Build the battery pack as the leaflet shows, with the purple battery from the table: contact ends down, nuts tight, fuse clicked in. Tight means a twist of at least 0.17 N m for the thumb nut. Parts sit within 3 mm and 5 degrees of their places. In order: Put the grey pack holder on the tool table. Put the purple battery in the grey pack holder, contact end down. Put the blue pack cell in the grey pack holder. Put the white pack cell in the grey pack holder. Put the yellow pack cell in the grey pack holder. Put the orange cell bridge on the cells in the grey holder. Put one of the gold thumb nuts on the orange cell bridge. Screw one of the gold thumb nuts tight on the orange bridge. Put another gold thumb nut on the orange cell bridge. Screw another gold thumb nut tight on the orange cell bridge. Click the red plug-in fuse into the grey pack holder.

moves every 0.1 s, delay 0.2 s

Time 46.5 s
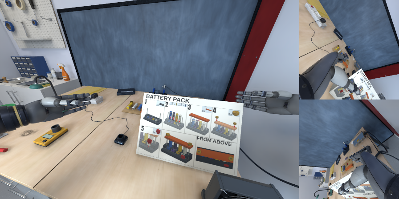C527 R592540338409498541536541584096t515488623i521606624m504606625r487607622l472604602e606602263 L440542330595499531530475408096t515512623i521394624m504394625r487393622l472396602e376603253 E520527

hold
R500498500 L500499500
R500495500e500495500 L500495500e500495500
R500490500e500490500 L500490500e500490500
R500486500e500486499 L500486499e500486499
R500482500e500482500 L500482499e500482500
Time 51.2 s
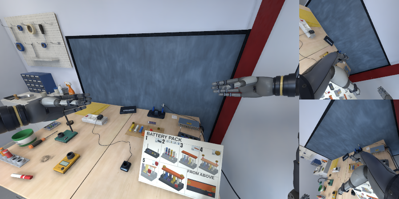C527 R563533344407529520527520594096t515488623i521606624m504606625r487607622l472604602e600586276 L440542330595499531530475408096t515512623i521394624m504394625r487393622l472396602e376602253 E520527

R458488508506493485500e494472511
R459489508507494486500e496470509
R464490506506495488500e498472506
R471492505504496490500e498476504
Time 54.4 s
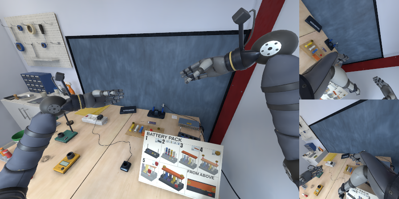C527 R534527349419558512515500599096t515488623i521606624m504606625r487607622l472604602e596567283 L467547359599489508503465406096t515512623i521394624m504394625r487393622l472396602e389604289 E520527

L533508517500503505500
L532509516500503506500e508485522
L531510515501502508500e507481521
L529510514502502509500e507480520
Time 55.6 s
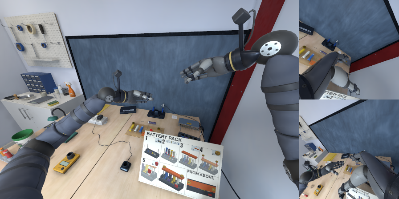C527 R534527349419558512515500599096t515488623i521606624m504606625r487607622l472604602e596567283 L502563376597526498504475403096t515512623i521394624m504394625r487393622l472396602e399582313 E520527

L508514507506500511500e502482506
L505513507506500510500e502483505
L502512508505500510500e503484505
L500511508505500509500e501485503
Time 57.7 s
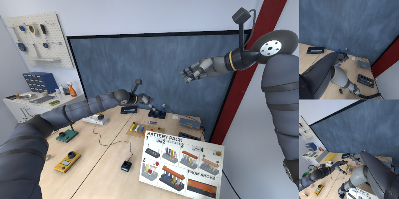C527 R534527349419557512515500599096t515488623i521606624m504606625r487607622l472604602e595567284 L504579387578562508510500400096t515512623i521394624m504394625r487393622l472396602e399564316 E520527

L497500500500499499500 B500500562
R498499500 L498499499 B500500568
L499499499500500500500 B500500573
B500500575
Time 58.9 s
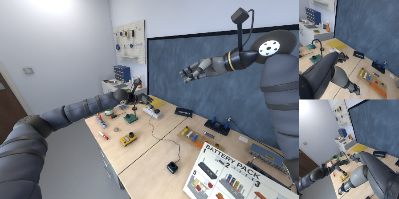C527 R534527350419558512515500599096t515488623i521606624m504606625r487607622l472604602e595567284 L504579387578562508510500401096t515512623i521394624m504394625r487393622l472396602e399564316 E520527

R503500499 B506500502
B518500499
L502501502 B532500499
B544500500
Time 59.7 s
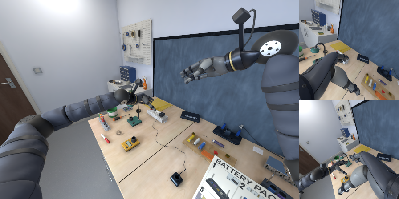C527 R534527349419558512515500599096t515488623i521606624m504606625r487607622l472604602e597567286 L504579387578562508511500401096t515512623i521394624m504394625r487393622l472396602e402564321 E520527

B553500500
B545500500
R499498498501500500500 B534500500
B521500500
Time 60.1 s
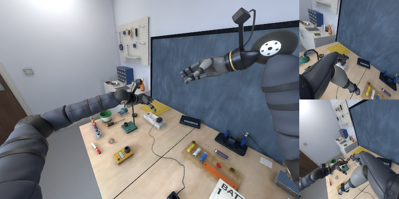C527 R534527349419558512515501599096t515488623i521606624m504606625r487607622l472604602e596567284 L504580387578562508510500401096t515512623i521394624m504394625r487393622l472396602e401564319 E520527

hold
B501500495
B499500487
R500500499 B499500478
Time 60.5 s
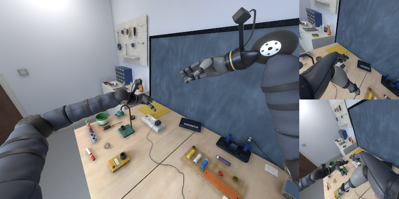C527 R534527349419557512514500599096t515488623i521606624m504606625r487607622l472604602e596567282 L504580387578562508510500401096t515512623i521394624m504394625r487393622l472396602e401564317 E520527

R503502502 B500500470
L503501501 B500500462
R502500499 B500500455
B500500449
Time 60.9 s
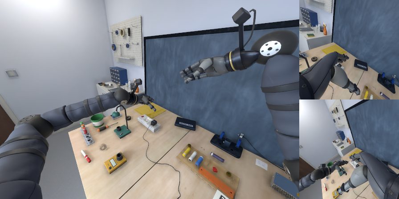C527 R534527349419558512515500599096t515488623i521606624m504606625r487607622l472604602e597567281 L504579387578562508510500401096t515512623i521394624m504394625r487393622l472396602e403564319 E520527

R501499498 B500500442
L501500500 B500500436
L502500500 B500500431
B500500428
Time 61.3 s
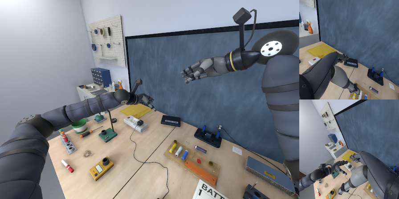C527 R535527349419558512515500599096t515488623i521606624m504606625r487607622l472604602e596567283 L505579387578562508510500401096t515512623i521394624m504394625r487393622l472396602e401564318 E520527

L501499499500501500500 B500500424
R500499498 B500500420
B500500418
R501500499500501500500 B500500417
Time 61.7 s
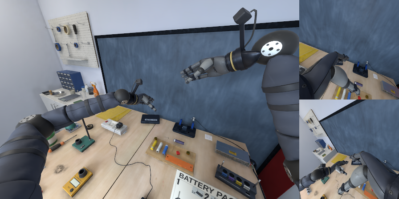C527 R535527349419557512515500599096t515488623i521606624m504606625r487607622l472604602e598567279 L505579387578562507510500400096t515512623i521394624m504394625r487393622l472396602e404564321 E520527

B500500417
B500500417
B500500418
B500500420
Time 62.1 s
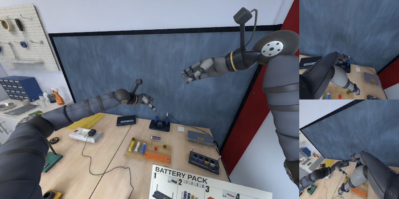C527 R535527349419557513516500599096t515488623i521606624m504606625r487607622l472604602e598567279 L505579387578562507510500400096t515512623i521394624m504394625r487393622l472396602e404564321 E520527

B500500422
B500500426
B500500431
B500500436
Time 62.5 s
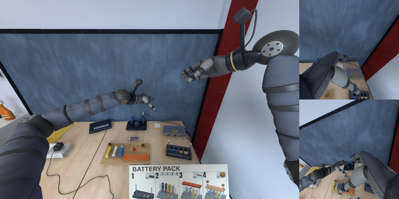C527 R535527349419557513515500599096t515488623i521606624m504606625r487607622l472604602e596567282 L505579387578562507510500400096t515512623i521394624m504394625r487393622l472396602e401564318 E520527

B500500442
R499499500 B500500448
L499500500 B500500455
R498500500 L498500500 B500500462
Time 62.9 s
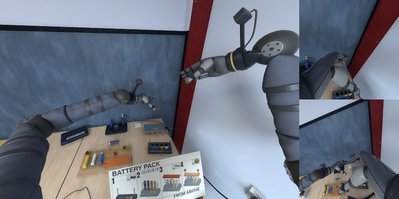C527 R535527349419557513515500599096t515488623i521606624m504606625r487607622l472604602e597567281 L505579387578562507510500400096t515512623i521394624m504394625r487393622l472396602e403564320 E520527

B500500470
R498500500500499500500 B500500478
L499500500500499500500 B500500486
L498500500 B500500494
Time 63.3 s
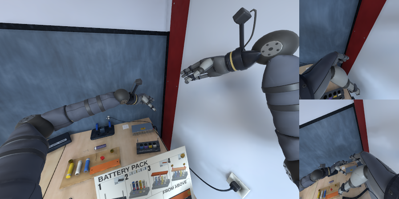C527 R535527349419557513515500599096t515488623i521606624m504606625r487607622l472604602e596567282 L505579387578562507510500400096t515512623i521394624m504394625r487393622l472396602e401564318 E520527

R499500500
hold
hold
hold
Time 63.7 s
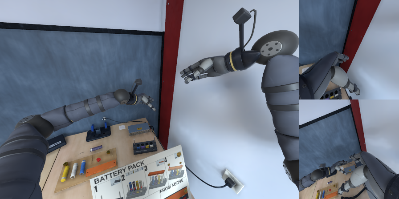C527 R534527349419557512515500599096t515488623i521606624m504606625r487607622l472604602e596567283 L504579387578562508510500401096t515512623i521394624m504394625r487393622l472396602e401564318 E520527

hold
E503507
E513528
E524555
E532572
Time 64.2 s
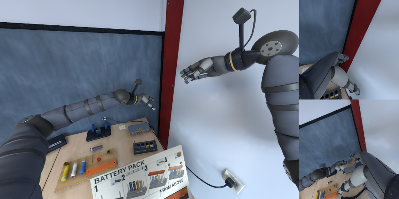C528 R535526349419557513515500599096t515488623i521606624m504606625r487607622l472604602e596567282 L505579387578562508510500400096t515512623i521394624m504394625r487393622l472396602e401564318 E520527

E530568
hold
hold
hold
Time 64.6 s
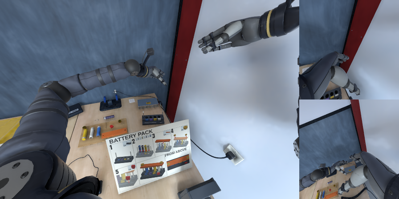C543 R550520346421557522527500596096t515488623i521606624m504606625r487607622l472604602e602561272 L524573387578562498498500400096t515512623i521394624m504394625r487393622l472396602e413558331 E527543

hold
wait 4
Lr500504501
Li501500500m501500500r500524499l501512505
Li502500500m502500500r501557481l505543504
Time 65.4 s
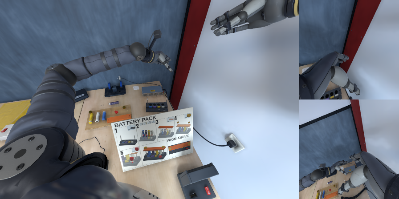C546 R552519345422557524529500596096t515488623i521606624m504606625r487607622l472604602e603560270 L527572387578562497496500400096t515512623i521394624m504394625r487393622l472396602e415557333 E529546

Li502500500r502559455l507562480
Lr502536452l505548456
Lr501510469l502520459
Ll500502478
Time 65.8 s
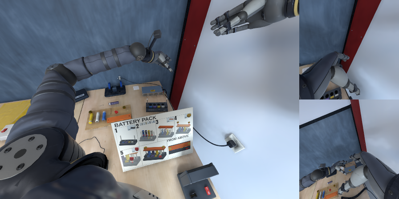C546 R552519345422557524529500596096t515488623i521606624m504606625r487607622l472604602e603560270 L527572387578562497496500400096t515512623i523395624m506394625r489457589l478453595e415557333 E529546

Ll501500495
L499504500500500502500t500495501i500509501m500506500r501499495l501499496
L497517501500500506500t500488501i500515501m500512500
L496531502501499511500t500488501i501513500m500512500
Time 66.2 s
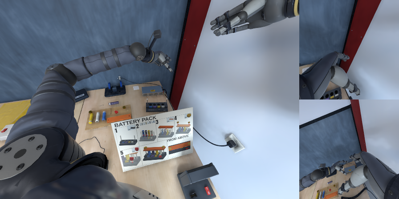C546 R552519345422557524529500596096t515488623i521606624m504606625r487607622l472604602e603560270 L527572387578562497496500400096t515512623i523395624m506394625r490461570l479462563e415557333 E529546

L494542502501498515500t500487500i501504500m500512500
L493547502500499517500t500495500i500504500m500505500
L493549503500499518500t500495500m500505500e512505505
L493550503501498518500t500496500i500504500m500501500e512504505
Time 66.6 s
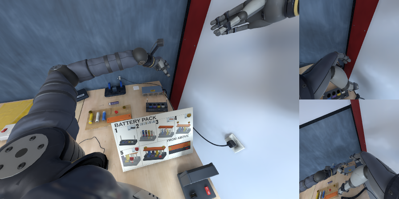C546 R552519345422557524529500596096t515488623i521606624m504606625r487607622l472604602e603560270 L525587387566575498498500400072t515497624i524409625m506409625r491460566l479461560e418559334 E529546

L493550503501498518500t500499500i500501500
L493550503500498518500t500499500m500501500
L493550503500499518500
L493550503500499518500e522510506
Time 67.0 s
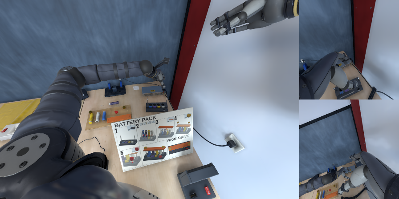C546 R552519345422557524529500596096t515488623i521606624m504606625r487607622l472604602e603560270 L521609389544590500500500400066t515493624i524413625m506411625r491460566l479461560e424563337 E529546

L493550503500498518500e525510506
L494550503500498518500t500501500e528513505
L494549502500499517500e527515503
L495544502501499514500e526515502
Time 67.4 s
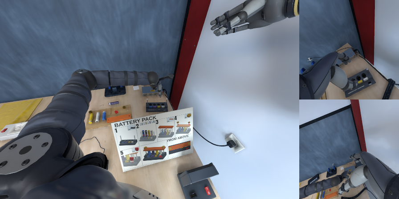C546 R552519345422557524529500596096t515488623i521606624m504606625r487607622l472604602e603560270 L516634391515599500502499400066t515493624i524413625m506412625r491460566l479461560e435568339 E529546

L496537501501499509500
L498527501500500504500
L499514500
hold
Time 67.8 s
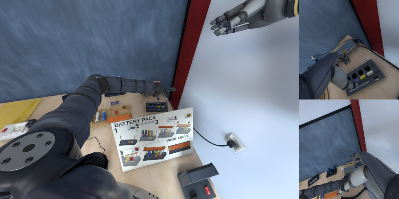C546 R552519345422557524529500596096t515488623i521606624m504606625r487607622l472604602e603560270 L514649391501600500503500400066t515494624i524413625m506412625r491460566l479461560e443574339 E529546

hold
hold
L500509500500499501500
L500518500
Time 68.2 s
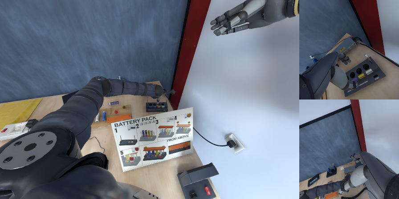C546 R552519345422557524529500596096t515488623i521606624m504606625r487607622l472604602e603560271 L514651391500600500503500400066t515494624i524413625m506412625r491460566l479461560e443574339 E529546

L500522500
L501521500
L501518500
L500514500501500500500
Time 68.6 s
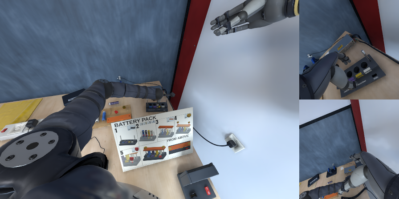C546 R552519345422557524529500596096t515488623i521606624m504606625r487607622l472604602e603560270 L514660391499600500504500400066t515494624i524413625m506412625r491460566l479461560e446579338 E529546

L500508500
hold
hold
hold
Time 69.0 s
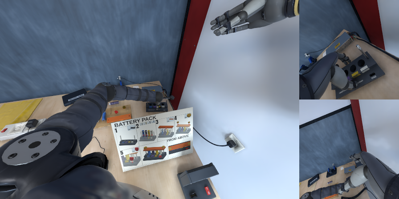C546 R552519345422557524529500596096t515488623i521606624m504606625r487607622l472604602e603560270 L514664392499600500504500400066t515494624i524413625m506412625r491460566l479461560e447581338 E529546

Lt500495500i500505500m501505500
hold
Lt500495500i500505500m500505500
Lt500495500i500505500m500505500
Lt500495500i500505500m500505500
Li500505500m500505500
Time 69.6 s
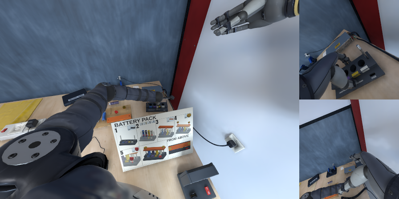C546 R552519345422557524529500596096t515488623i521606624m504606625r487607622l472604602e603560270 L514664392499600500504500400055t515489624i524419625m506419625r491460566l479461560e447581338 E529546

Lt500496500i500505500m500505500
Lt500496500i500499500m500501500
Lt500496500i500499500m500499500
Lt500495500i500504500m500504499
Lt501483497i499511498m499511497r500500498l500500498
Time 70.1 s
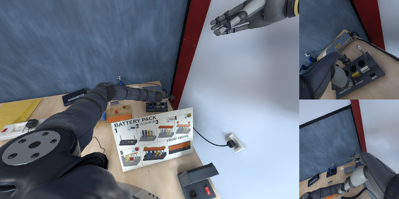C546 R552519345422557524529500596096t515488623i521606624m504606625r487607622l472604602e603560270 L514664392499600500504500400048t515485624i524422626m507422626r491460566l479461560e447581338 E529546

Lt502471493i499517497m499517495r500500497
L498494499t502468491i498517496m499517494l501500497e497493502
L495481498t503467491i498518496m500518494r499500497
L486473497m500518495r499500497l501500498
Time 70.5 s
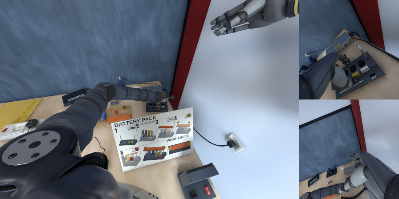C546 R552519345422557524529500596096t515488623i521606624m504606625r487607622l472604602e603560270 L513663391499600500504500400044t515483624i524424625m506424625r491460563l479461557e447580338 E529546

L472476493500501500500r500500497l500500498
L460484491r500500497l500500498
L456489490500501500500
L456492489500502500500r500499497l500499498e456487489
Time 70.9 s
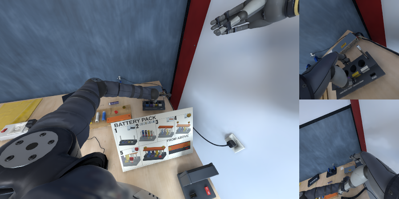C546 R552519345422557524529500596096t515488623i521606624m504606625r487607622l472604602e603560270 L500654388499600501503501400044t515484625i523425625m507425625r490460559l479461554e433574337 E529546

L457492489e458486487
L457491489499501500500e459488484
L456491489499501500500r500499499l500499498e461488482
L456491489
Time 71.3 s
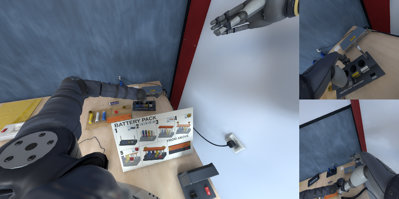C546 R552519345422557524529500596096t515488623i521606624m504606625r487607622l472604602e603560270 L481651383499600501501501400044t515484625i523425625m507425625r490459557l479460553e415570332 E529546

L456491490500501500500
L456492489500502500500t502466490m499517495r499499499
L456492489
L456491489499501500500
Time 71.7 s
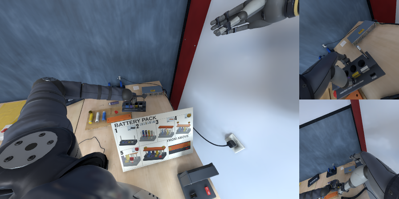C546 R552519345422557524529500596096t515488623i521606624m504606625r487607622l472604602e603560270 L465648379500600501499501400044t515484625i523425625m506425625r490458556l478459551e399565321 E529546

L457491489499501500500
L457492489500502500500
L456492489
L456491489500501500500
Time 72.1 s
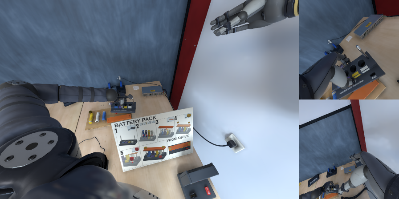C546 R552519345422557524529500596096t515488623i521606624m504606625r487607622l472604602e603560270 L446645375500600501497501400044t515483625i523424625m506425625r490458556l478459551e386560308 E529546

L457491489500501500500
L457491489499501500500
L456491489499501500500
L457492490500501500500e487491468
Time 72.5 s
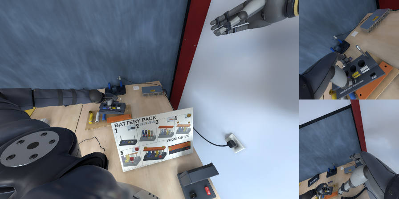C546 R552519345422557524529500596096t515488623i521606624m504606625r487607622l472604602e603560270 L427642370500600500495500400044t515483625i523424625m506425625r490458556l478459551e377554294 E529546

L460492491500501500500
L471493493500501500500
L486496496
hold
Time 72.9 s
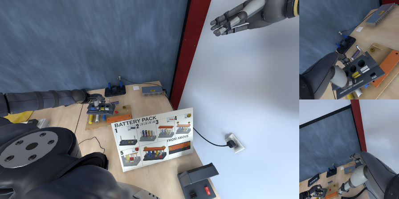C546 R552519345422557524529500596096t515488623i521606624m504606625r487607622l472604602e604560270 L410639366500600500493500400044t515483625i523425625m506425625r490458556l478459551e373550282 E529546

L501499500
hold
hold
hold
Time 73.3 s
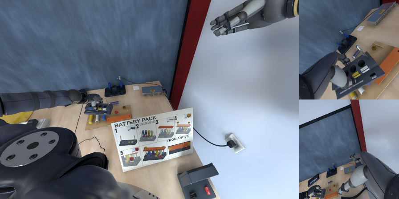C546 R552519345422557524529500596096t515488623i521606624m504606625r487607622l472604602e603560270 L409639366500600500493500400044t515483625i523425625m506424625r490458556l478459551e373550281 E529546

L501499499
L502499499
hold
hold
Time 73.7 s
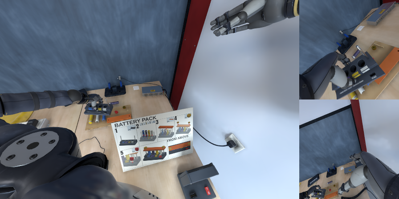C546 R552519345422557524529500596096t515488623i521606624m504606625r487607622l472604602e603560270 L410639366500600500493500400044t515483625i523425625m506424625r490458556l478459551e373550282 E529546

hold
B500500503
B501500515
B503500532
R498500500 L498499499 B504500548
